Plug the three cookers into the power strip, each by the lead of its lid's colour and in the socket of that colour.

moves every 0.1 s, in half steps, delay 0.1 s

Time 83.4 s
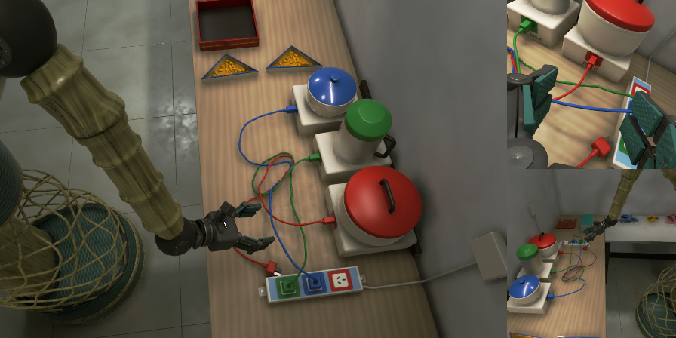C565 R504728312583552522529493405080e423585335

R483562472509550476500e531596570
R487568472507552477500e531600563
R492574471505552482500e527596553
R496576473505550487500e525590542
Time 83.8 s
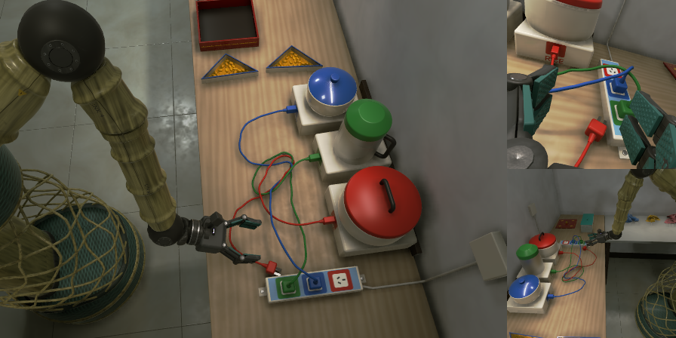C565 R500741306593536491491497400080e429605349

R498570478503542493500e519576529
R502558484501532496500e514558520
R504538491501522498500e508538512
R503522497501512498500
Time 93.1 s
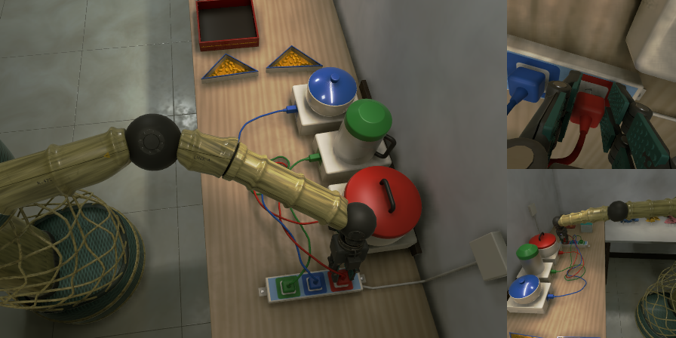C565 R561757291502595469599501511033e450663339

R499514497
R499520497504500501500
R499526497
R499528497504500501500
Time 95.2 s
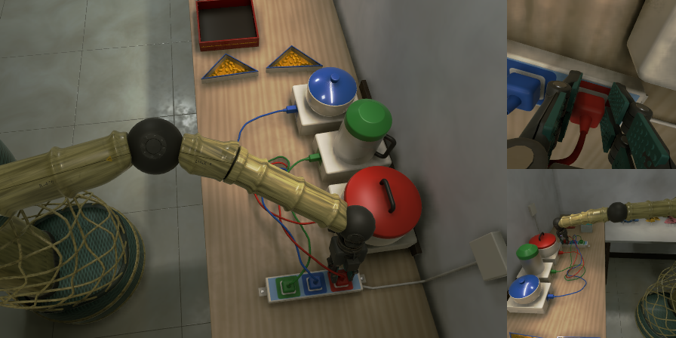C565 R561761291502595470599501512033e451665338

R501498498500500500515
hold
R500498500
hold
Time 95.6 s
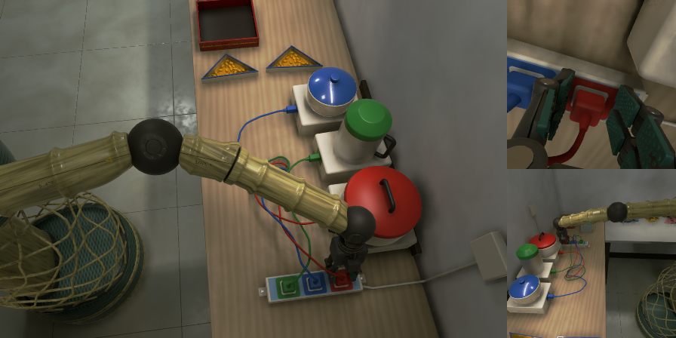C565 R562761291502595470599502512047e451665337

R499496504
R499490504
R499484504
R498476506
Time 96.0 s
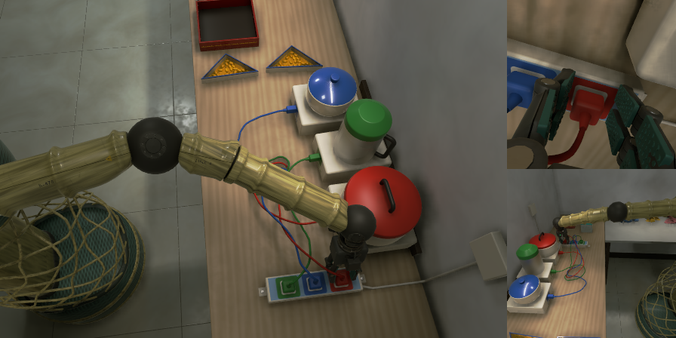C565 R562759291502595470599502512048e451665338

R498464506500500500518
R498450506
R498438506
R498428506
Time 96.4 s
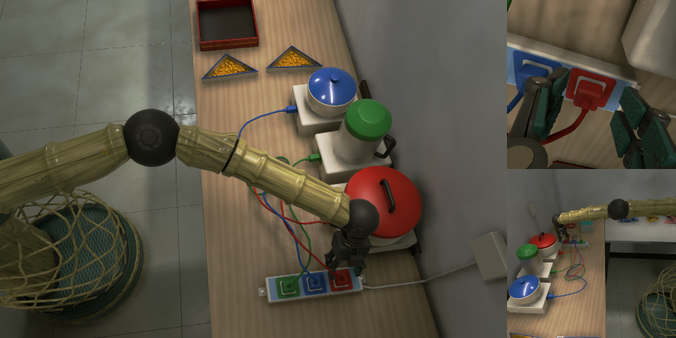C565 R562752292502596471599501512066e450660340

R497416503
R496408500
R496394500
R495390502
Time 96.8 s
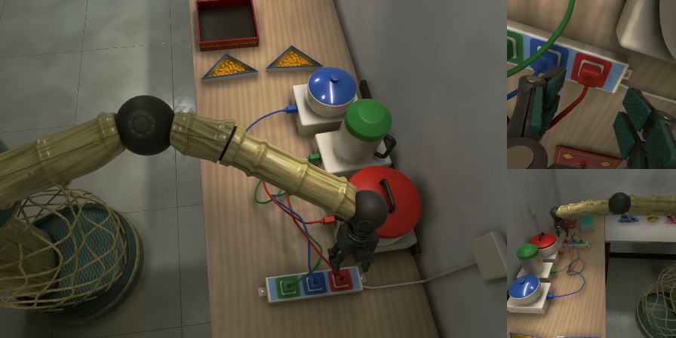C565 R562736293503596471599501512065e448651342

R495412502
R500430500
R501452498
R500464500
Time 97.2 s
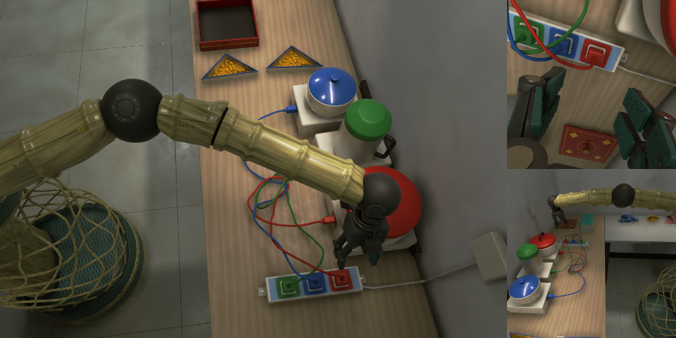C565 R561718293502596471599501512066e446641343

R499478502
hold
R500500500
hold
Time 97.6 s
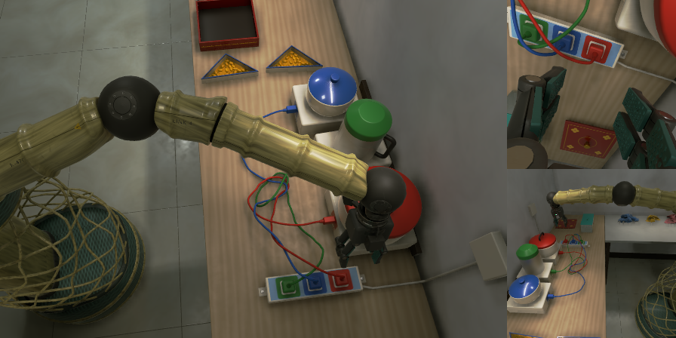C565 R561714293502595470599501512066e446639342

hold
hold
hold
hold
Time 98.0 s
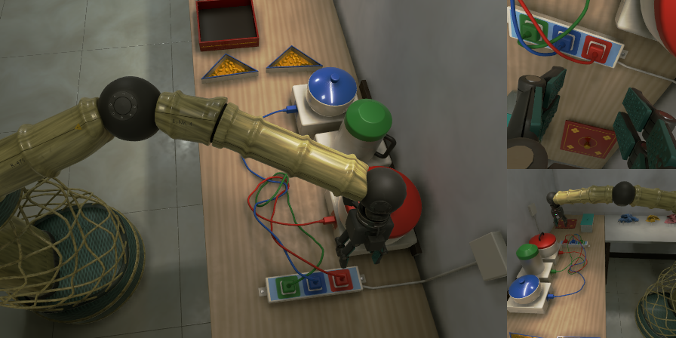C565 R561714293502595470599502512066e446639342

hold
hold
hold
hold
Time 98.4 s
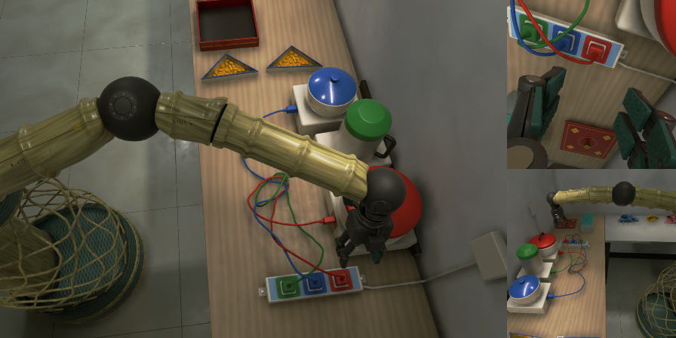C565 R562714293502595470599502512066e446639342

done
